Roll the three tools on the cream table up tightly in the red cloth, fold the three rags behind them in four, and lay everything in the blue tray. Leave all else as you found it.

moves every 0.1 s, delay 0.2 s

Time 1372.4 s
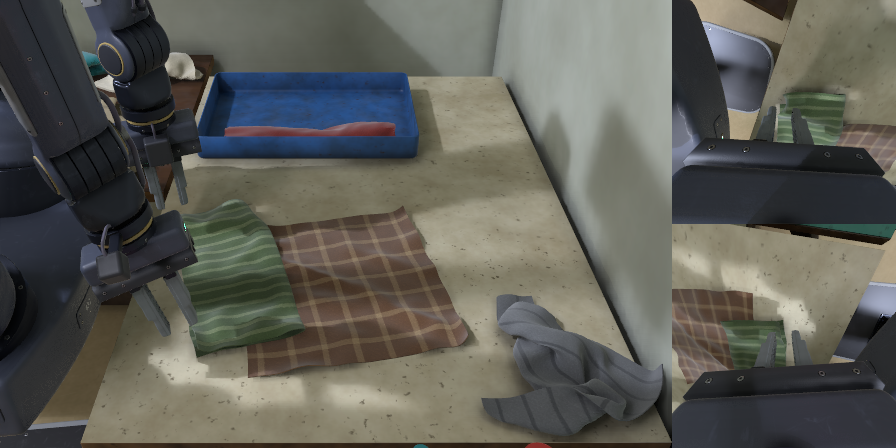C536 R456640392526597499407524472022e433510362 L442639454506600499595494531022e413507467

R525480496501507508500 L521480506500489501500
R526481496502508507500 L522481507499488500500
R524482497502507506500 L519483506499489500500
R517487497501505504500 L514487504500491500500
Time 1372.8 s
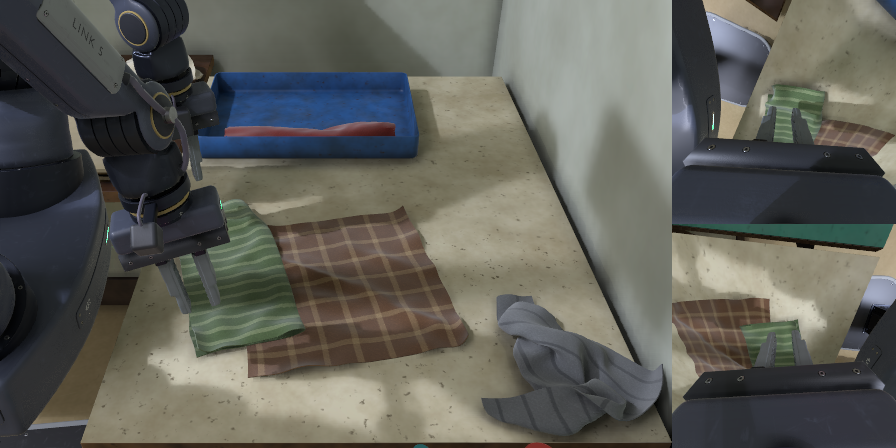C536 R466631391515599499403515481022e431511350 L450631456505600500590496544022e408506472

R511491498500503503500 L509491502500495500500
R505496499 L504495501500498499500
R501498500 L501498501500499499500
hold
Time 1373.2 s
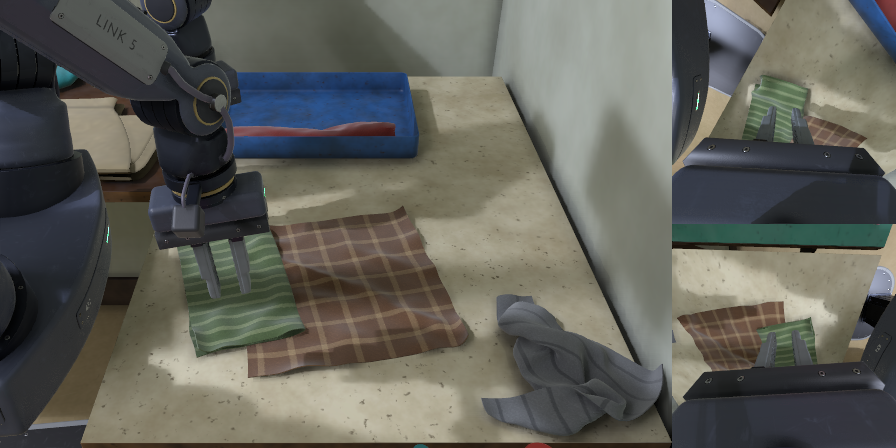C536 R473626390510600500401509488022e432511348 L456626457505600500585496553022e407506473

hold
R502500501500500500524 L500500497500499500524
R507500501 L501500493500496500500
R514500502 L502501486500493500500
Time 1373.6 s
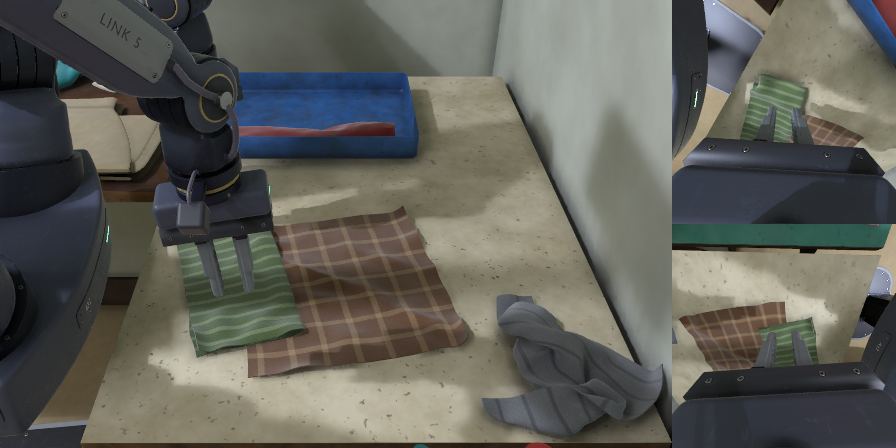C536 R473626390510600500401510488022e432511348 L456626457505600500584496554022e407506473

R520499502 L503502479500489500500
R526499503500499500500 L504502474501487500500
R530499504 L505502471501485499500
R531500504500499500500 L505503470500484499500
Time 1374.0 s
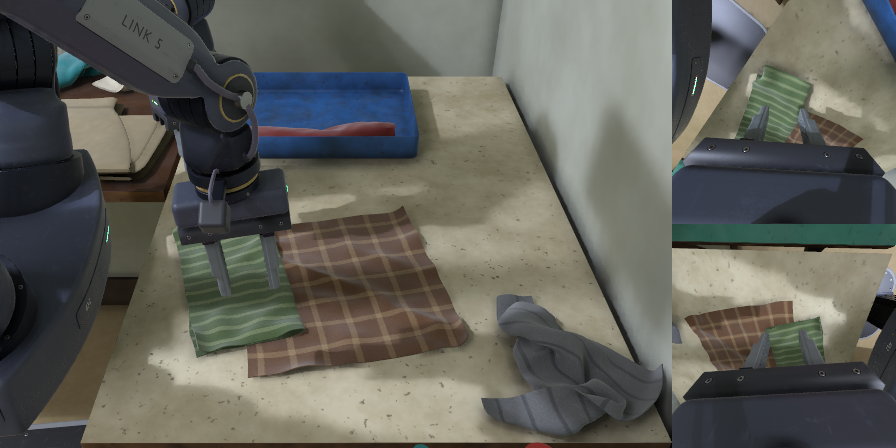C536 R480626391509600500401509488046e437513350 L457627451505600501577496564046e409506465

R531499504500499500500 L505503470500484499500
R532499504500499500500 L505502470500484500500
R532499504500499500500 L505502470500484500500
R532500504 L505503469500484500500
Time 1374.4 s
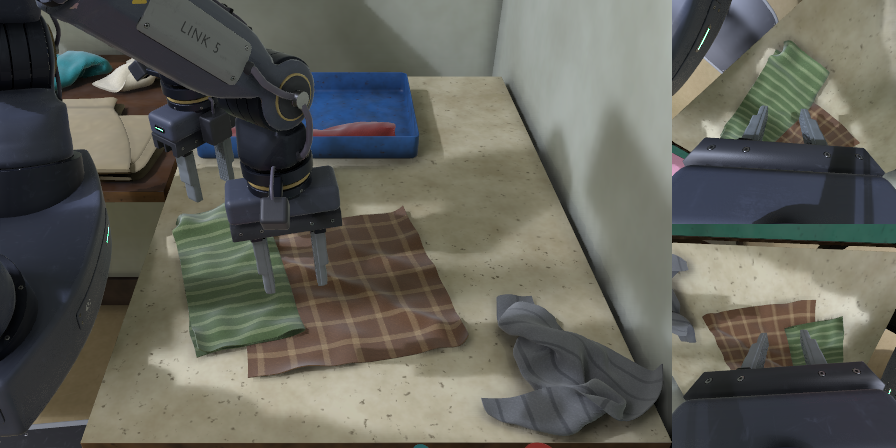C536 R495626392509600500401508486046e445517352 L460628437506600503559494581046e412508453

R531499504500499500500 L505503469500484499500
R530500504500498500500 L505503470500484499500e500509468
R528501505 L504504472500484500500
R526503505500499500500 L504507474500484500500
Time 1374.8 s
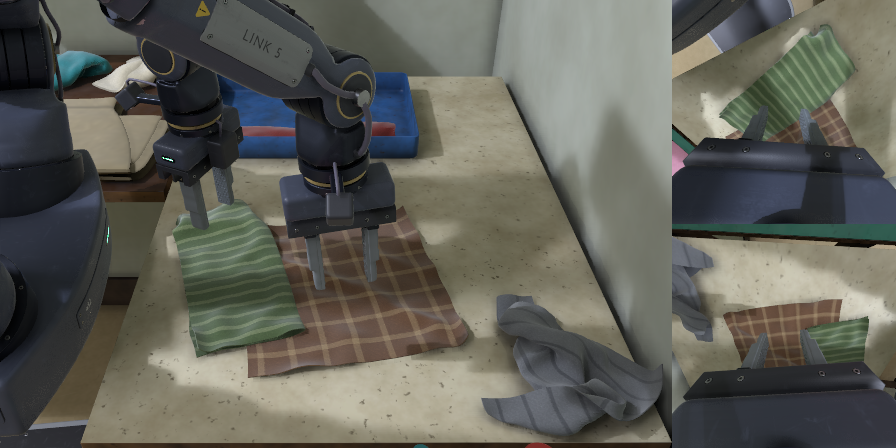C536 R506626393508600500402508484046e453522354 L462629426505600505541493591046e412511440

R523505505 L504509476499484500500
R521506505500499500500 L505510477499483500500
R518507505 L505511478499483500500
R518508505500499500500 L504512478500483500500
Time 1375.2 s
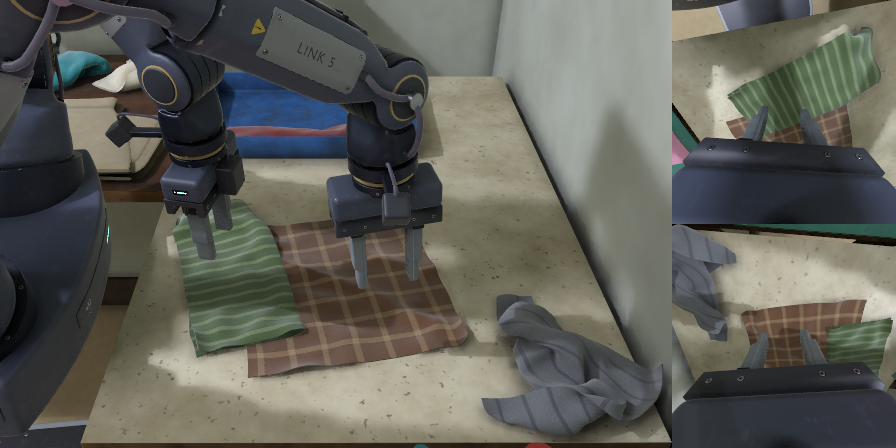C536 R517628395507600500402507483046e460528357 L464632415504600506519494598046e414516429

R519508505 L504512479500484500500
R519507505500499501500 L505511479499484500500
R518507505 L505511479499484500500
R517508506 L504512481500485500500
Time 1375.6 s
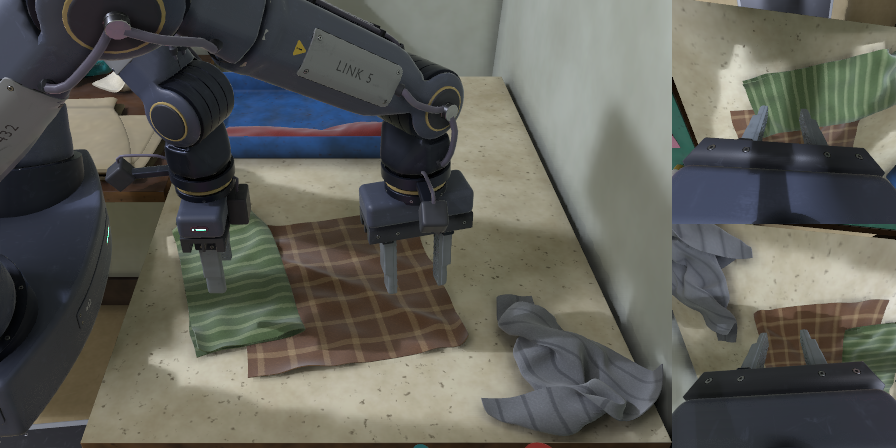C536 R526632397506600500402506481046e466534360 L467638405502600507492494599046e415522419

R515509505499499500500 L503513483500487500500
R511508504 L502513488499491500500
R508507503 L500513493499494500500
R505505502 L500509497500496500500
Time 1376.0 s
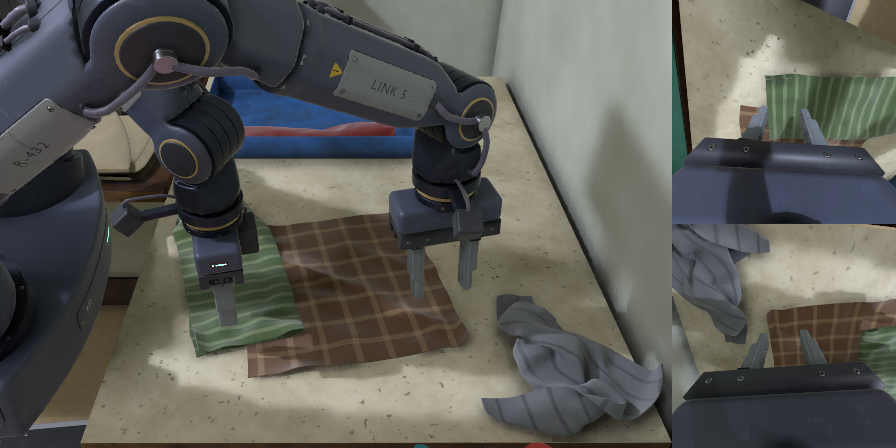C536 R532635399505600500402505480046e471540363 L468643398500600507475493596046e417528412

R502503501 L499506499
hold
L499500501
R499499501
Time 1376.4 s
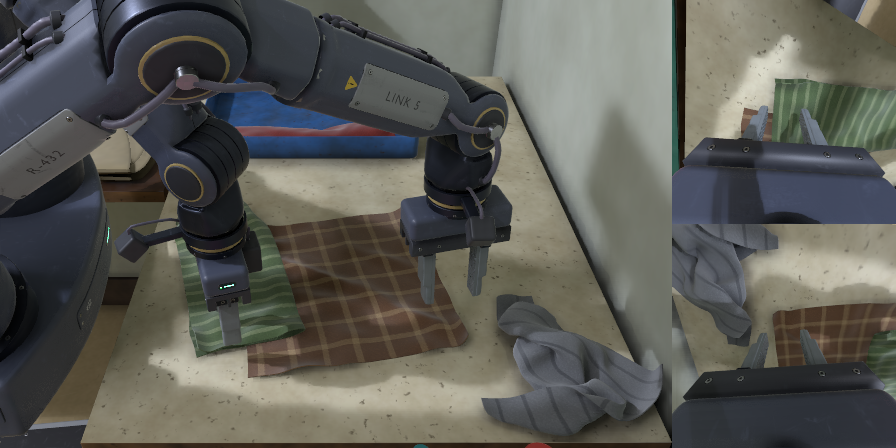C536 R534637399505600500402505480046e472542363 L468647396500600507470493595046e418530410

hold
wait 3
L499499502
hold
hold
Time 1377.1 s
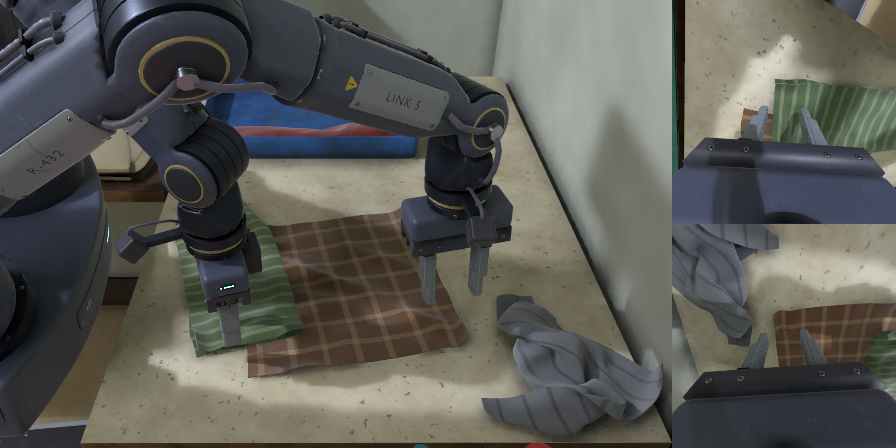C536 R534637399505600500402505480046e472542363 L468647397500600507470493595046e418530410

hold
L499500500
L499502500
L499504500
L499505500499500500500
L498506499
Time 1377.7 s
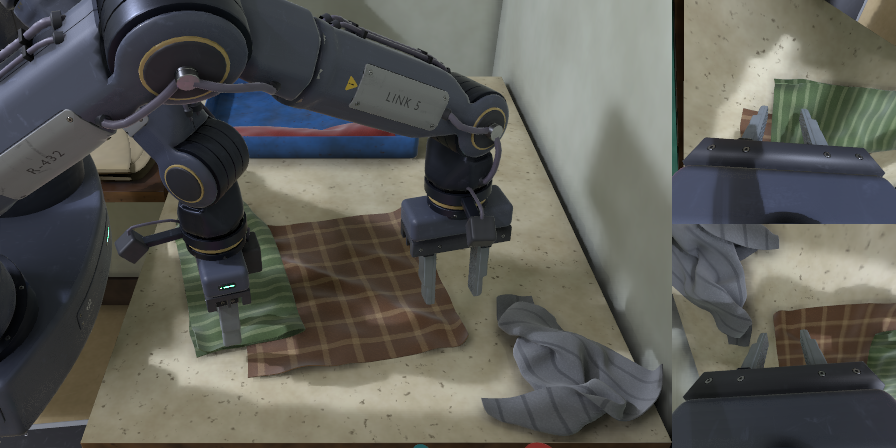C536 R534637399505600500402505480046e472541363 L468647397500600507470493595046e419531410

L498507499
L498508499
L498506499
L498504500
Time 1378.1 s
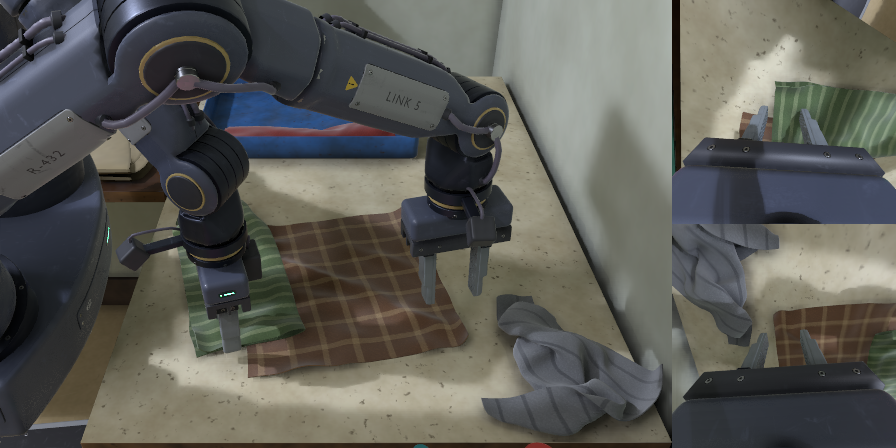C536 R534637399505600500402505480046e472541363 L468650396500600506470494595046e420532409

L499502501
L499501501
hold
hold
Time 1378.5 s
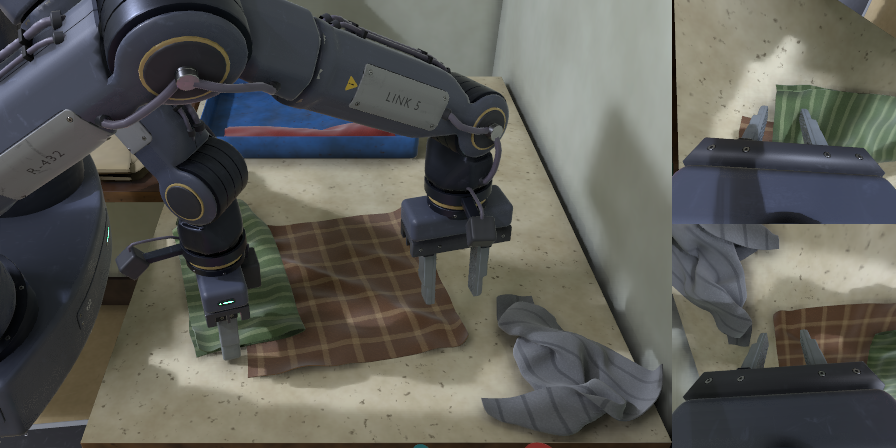C536 R534637399505600500402505480046e472541363 L468652396500600506470494595046e420533409

hold
L499501501
L499502501
L499502501
L500502500
L500502500
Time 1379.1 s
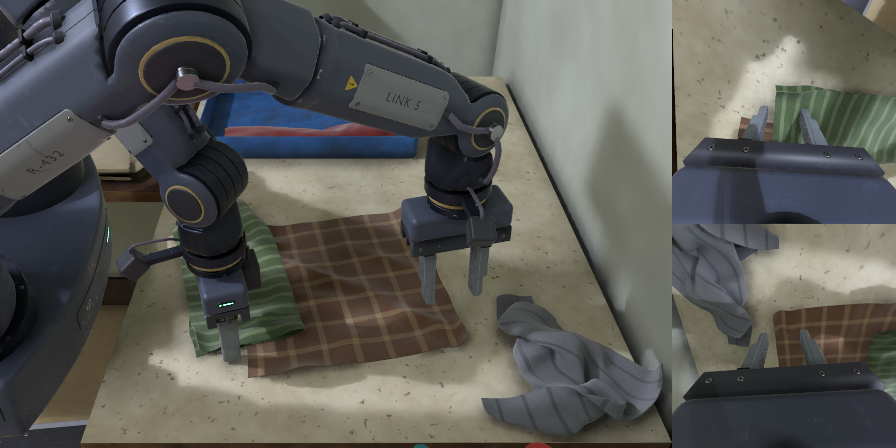C536 R534637399505600500402505480046e472541363 L468653396500600506470494595046e421533408

L499503501
hold
L499502501500500499500
hold
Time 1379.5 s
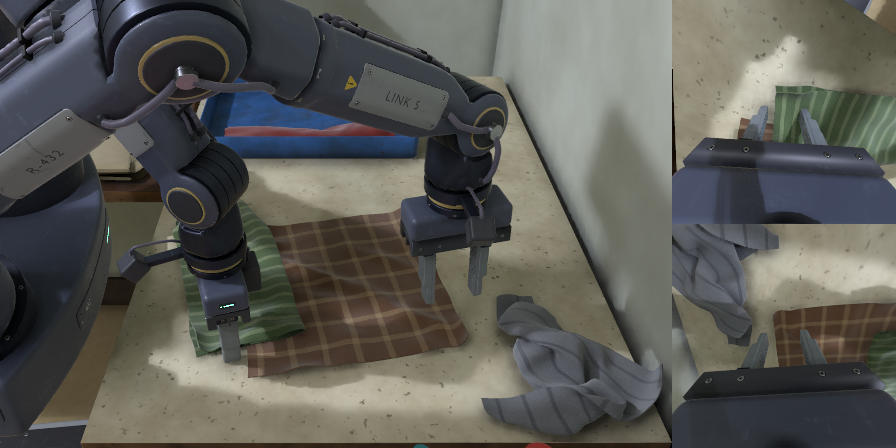C536 R534637400505600500402505480046e472542363 L468653396500600505470495595045e421533409

hold
hold
L499502501501500500493
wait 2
L499502501500500500504
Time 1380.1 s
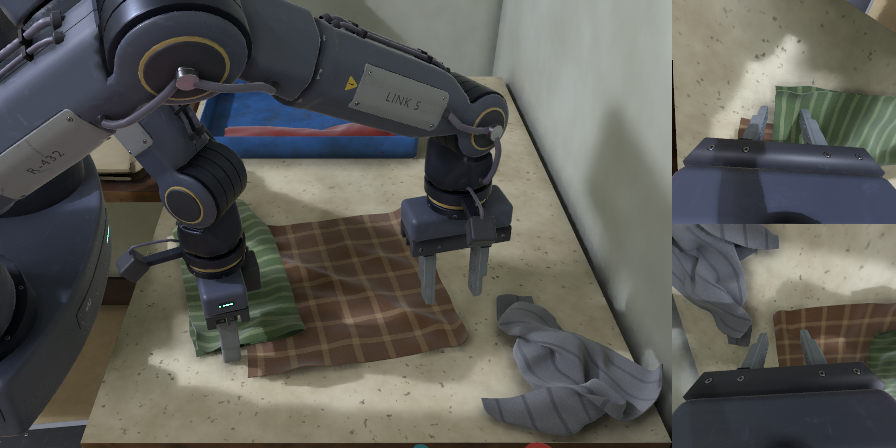C536 R534637400505600500402505480046e472542363 L468653396500600505470495595045e421533409

hold
L499502502501500500493
hold
hold
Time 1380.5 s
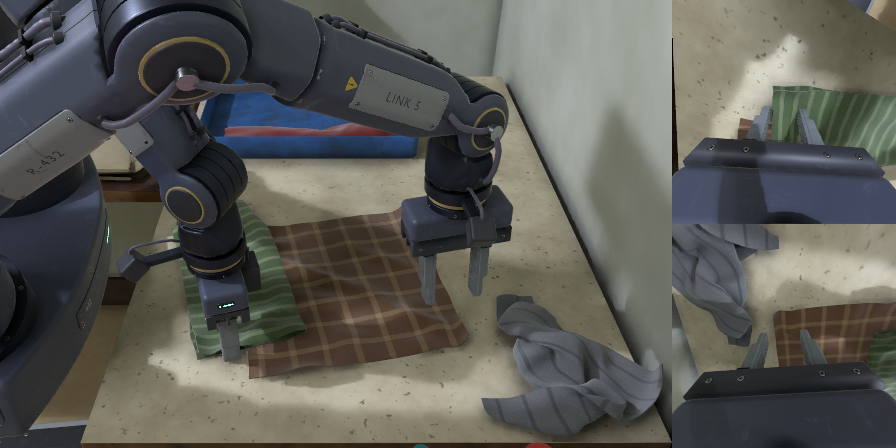C536 R534637399505600500402505480046e472542363 L468653396500600505471495595039e421533409

L499502501500500500504
L498502502500500500497
hold
hold
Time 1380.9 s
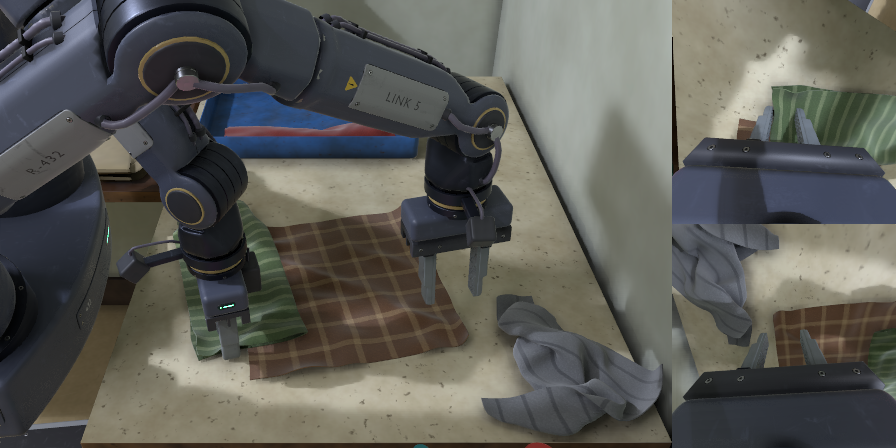C536 R534637399505600500402505480046e472542363 L468653396500600505471495596032e421533409

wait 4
L499502501500500500504
hold
hold
hold
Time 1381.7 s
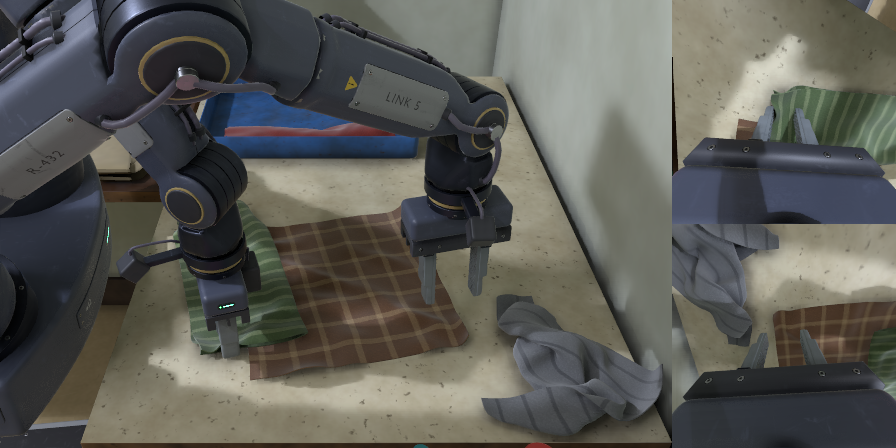C536 R534637399505600500402505480046e472542363 L468653396500600505471495596029e421533409

hold
L499502500500499500497
hold
hold
L499502500500500500493
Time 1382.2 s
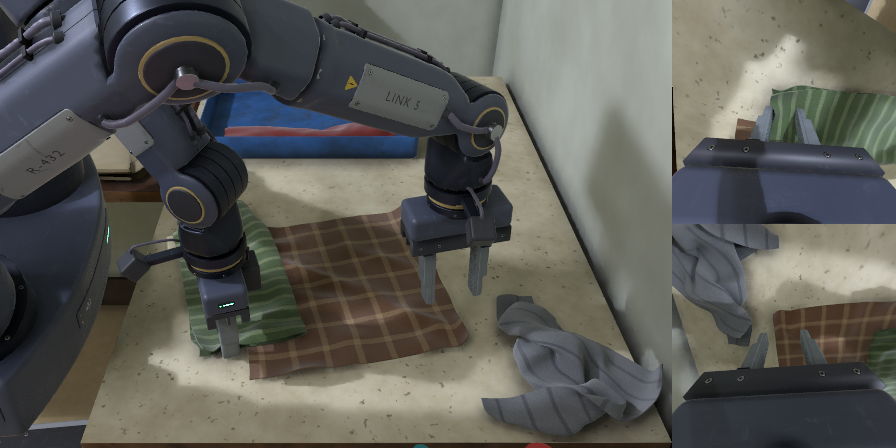C536 R534637400505600500402505480046e472542363 L468653396500600505470495595030e421533409

hold
L499502500500500499493
hold
L499502501500500500493
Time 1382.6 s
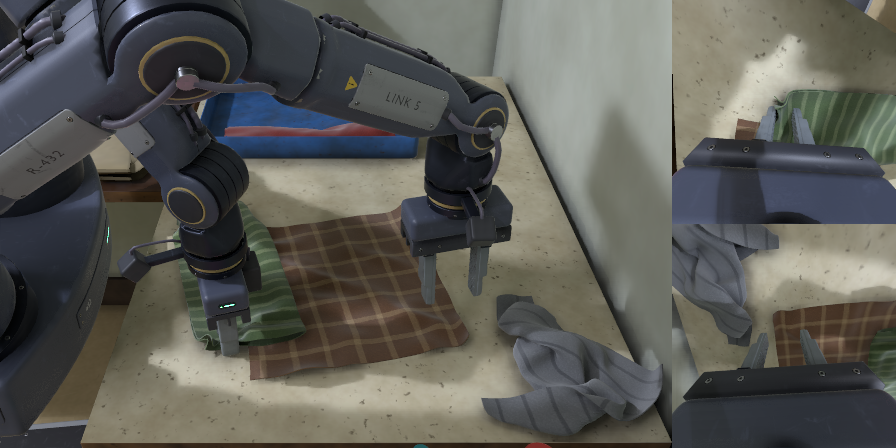C536 R534637400505600500402505480046e472542363 L468653396500600506470495595017e421533409

hold
L499502500500500500497
hold
L499502501500500500497
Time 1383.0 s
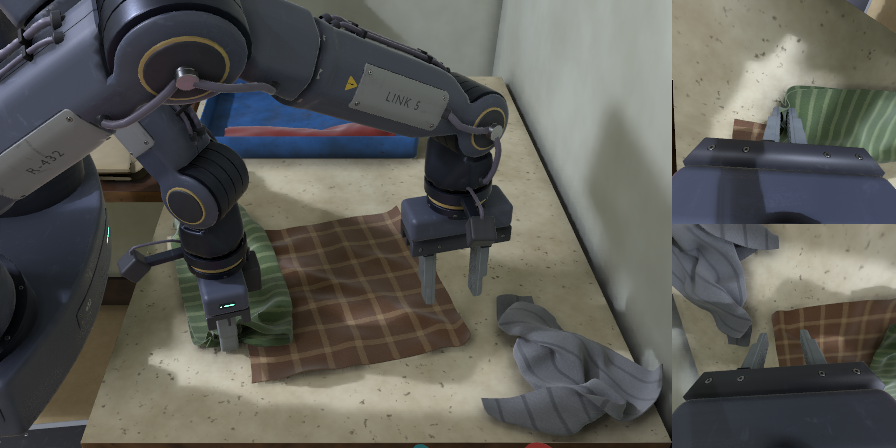C536 R534637399505600500402505480046e472542363 L468653396500600506470494595005e421533408

hold
hold
hold
hold
L498502501500500500504
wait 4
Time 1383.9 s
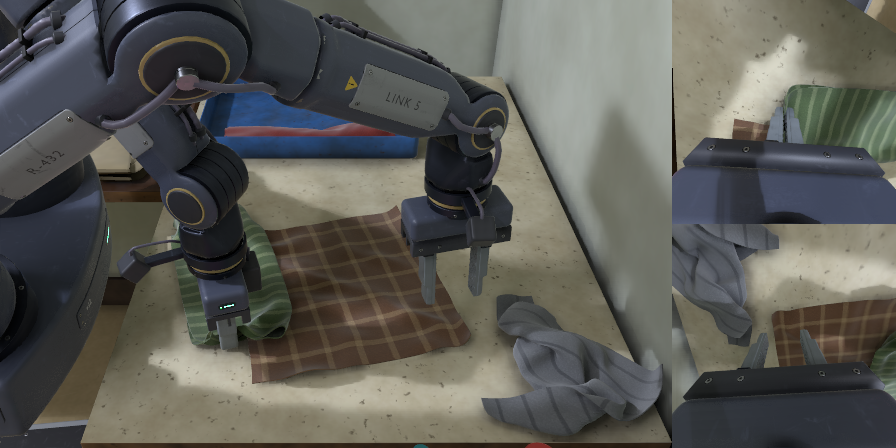C536 R534637399505600500402505480046e472542363 L468653396500600506470494595003e421533408

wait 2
L499500501499500500500
L498498501
L498494502498500500500
L498490502497500500500
L498486504496500499500
L498483506495500499500
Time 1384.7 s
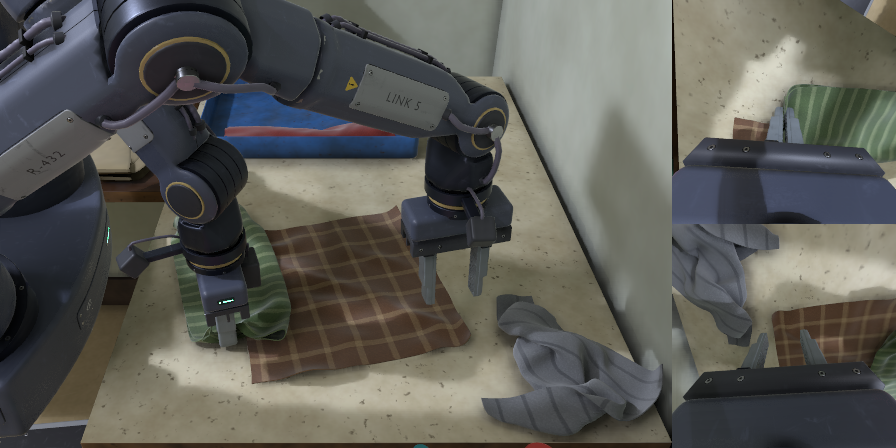C536 R534637399505600500402505480046e472542363 L468651396500600503470497595003e421531411

L497481509494500499500
L496480512494500499500
L495479515494500499500
L494479517493500498500
